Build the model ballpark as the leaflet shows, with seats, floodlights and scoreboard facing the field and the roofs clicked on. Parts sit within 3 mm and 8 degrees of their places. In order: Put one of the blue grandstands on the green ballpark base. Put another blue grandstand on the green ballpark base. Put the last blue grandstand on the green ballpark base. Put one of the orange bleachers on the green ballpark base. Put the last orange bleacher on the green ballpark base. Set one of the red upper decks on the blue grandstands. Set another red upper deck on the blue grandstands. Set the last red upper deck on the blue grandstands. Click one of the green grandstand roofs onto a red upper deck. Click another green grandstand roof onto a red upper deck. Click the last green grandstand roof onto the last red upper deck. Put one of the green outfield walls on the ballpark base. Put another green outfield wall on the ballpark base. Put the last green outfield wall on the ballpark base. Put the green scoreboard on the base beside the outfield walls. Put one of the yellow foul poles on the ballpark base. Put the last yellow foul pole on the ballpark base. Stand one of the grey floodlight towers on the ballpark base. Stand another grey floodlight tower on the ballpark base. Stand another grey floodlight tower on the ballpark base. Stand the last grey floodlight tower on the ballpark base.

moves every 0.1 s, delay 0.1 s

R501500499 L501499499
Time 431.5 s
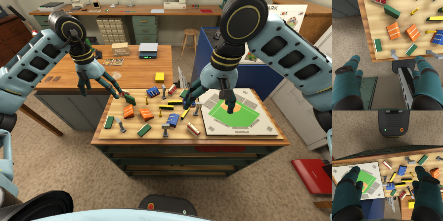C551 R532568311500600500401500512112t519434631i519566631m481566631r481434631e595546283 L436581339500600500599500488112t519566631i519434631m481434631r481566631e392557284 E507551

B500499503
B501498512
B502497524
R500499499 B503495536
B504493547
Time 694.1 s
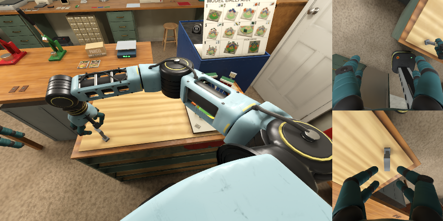C553 R423609313483598512443500418038t519473631i519527631m481527631r481473631e508553318 L380580274500600500585500553112t519566631i519434631m481434631r481566631e380556205 E468553

hold
hold
hold
R502505499t500506500i500495500m500495500r500505500
R502511499
R502515499t500506500i500495500m500495500r500505500
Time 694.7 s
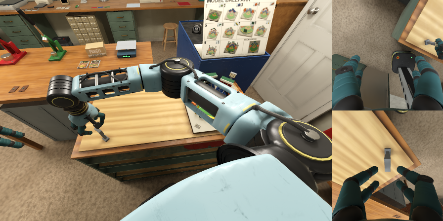C553 R423610313483598512442500418037t519474631i519527631m481527631r481473631e508554318 L380580274500600500585500553112t519566631i519434631m481434631r481566631e380556205 E468553

R502515500t500506500i500495500m500495500r500505500
R502512500t500506500i500495500m500495500r500505500
R501509500t500506500i500495500m500495500r500505500
Rt500506500i500495500m500495500r500505500
Rt500506500i500495500m500495500r500505500
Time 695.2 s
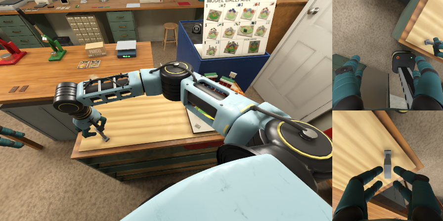C553 R423615313483598512442500418019t519484631i519519631m481519631r481481631e508556318 L380580274500600500585500553112t519566631i519434631m481434631r481566631e380556205 E468553

Rt500506500i500495500m500495500r500505500
Rt500506500i500495500m500495500r500505500
Rt500501499i500500499m500495500r500505500
Ri500500499m500495500r500505500
Rm500495500r500505500
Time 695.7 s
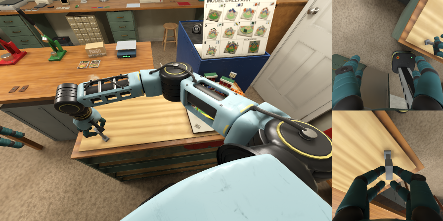C553 R423616313483598512442500418011t519489632i519516632m481512631r481488631e508557318 L380580274500600500585500553112t519566631i519434631m481434631r481566631e380556205 E468553

Rm500495500r500505500
Rm500495500r500505500
Rt500503499i500496499m500497499r500503499
Rt500508496i500487495m500489494r500511494
Rt500513494i500479491m500482489r500518489
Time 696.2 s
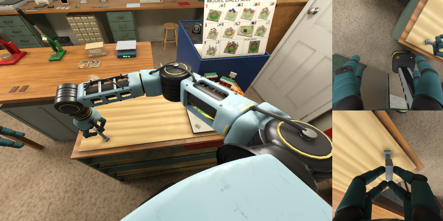C553 R423616313483598512442500418012t519489631i519517631m481507631r481493631e508557318 L380580274500600500585500553112t519566631i519434631m481434631r481566631e380556205 E468553

Rt500514493i500478490m500480488r500520488
Rt500513494i500478490
hold
hold
R508487500500504500500
R517475501500510500500
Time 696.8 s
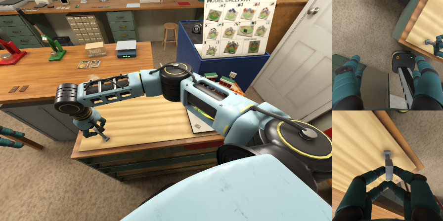C553 R423616313483598512442500418008t519490630i519515630m481505630r481495630e508557318 L380580274500600500585500553112t519566631i519434631m481434631r481566631e380556205 E468553

R536470502500521500500
R553473504500532500500
R566480505499541500500
R571485505499548500500e545495520
R571490505499552499500e543497516
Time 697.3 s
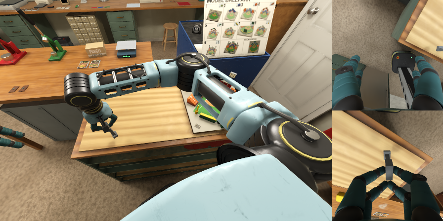C553 R441606314488598517416499446008t519490630i519515630m481505630r481495630e519553325 L380580274500600500585500553112t519566631i519434631m481434631r481566631e380556205 E468553

R570493505500555499500e540499512
R568495505500556498500e541502510
R567497506500558499500e539501507
R566498506500558499500e540498505
R565499506499559499500e542492503
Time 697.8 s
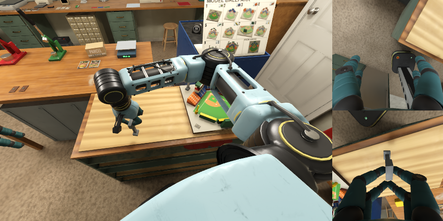C553 R469603316503598521402498521008t519490630i519515630m481505630r481495630e538553330 L380580274500600500585500553112t519566631i519434631m481434631r481566631e380556205 E468553

R565499505499559498500e545492501
R564499505499559499500
R565500505499559499500
R566500506499558499500
R568501506499558498500
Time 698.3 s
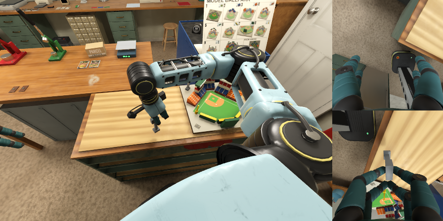C553 R495603319516598511450499586008t519490630i519515630m481505630r481495630e558551330 L380580274500600500585500553112t519566631i519434631m481434631r481566631e380556205 E468553

R569501506500557498500
R571502506500555498500
R572502505500553499500
R571503505500548499500
R567504504500542499500
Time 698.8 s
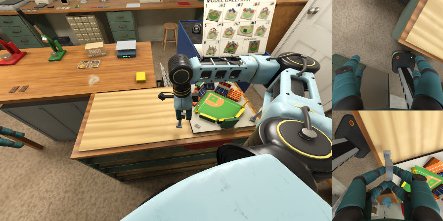C553 R526604321519598494532500595008t519490630i519515630m481505630r481495630e592550315 L380580274500600500585500553112t519566631i519434631m481434631r481566631e380556205 E468553

R557506504500532499500
R545507503500523499500
R528506501500514499500
R515503500
hold
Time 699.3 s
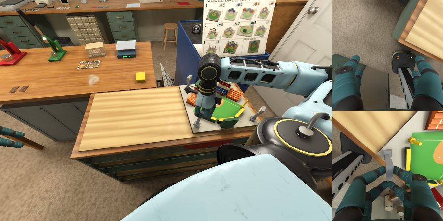C553 R543607323516598488560500580008t519490630i519515630m481505630r481495630e604548302 L380580275500600500585500553112t519566631i519434631m481434631r481566631e379557205 E468553

hold
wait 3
R500500499
R499500499
hold
hold
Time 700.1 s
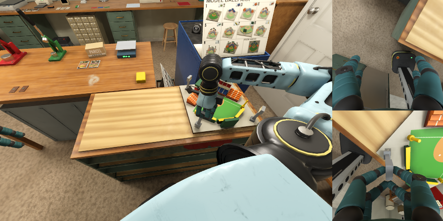C553 R543607323517598488561500579008t519490630i519515630m481505630r481495630e605548301 L380580275500600500585500553112t519566631i519434631m481434631r481566631e379557205 E468553

hold
R499500499502499498500
R499502499504499497500
R499505499504499497500
R500507499
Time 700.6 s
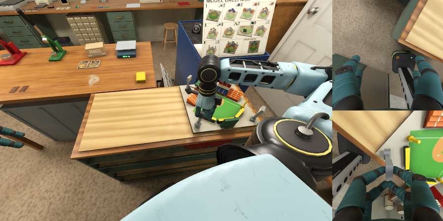C553 R543607323519598490560496580008t519490630i519515630m481505630r481495630e604548301 L380580275500600500585500553112t519566631i519434631m481434631r481566631e379557205 E468553

R500508499
R500507498
R500507499
R501507499
R501506499
